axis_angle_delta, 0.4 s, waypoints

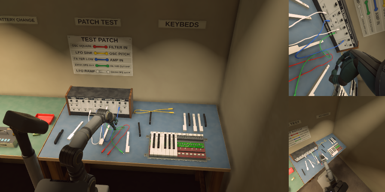R 424 -118 127, 1 -33 -95, 100 4 -1, 10, tips 14 23 91, 15 56 92, 5 36 62. Base. Camera -794 -384 1244, 81 6 -58, 7 -100 0

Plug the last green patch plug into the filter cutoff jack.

position: -2.6 0.0 -1.0; rotation: -0.40 0.51 0.76 41.4; thumb: 0.0 0.0 0.0; index: 0.0 0.0 0.0; middle: 0.0 0.0 0.0
base: 0.0 0.0 0.0
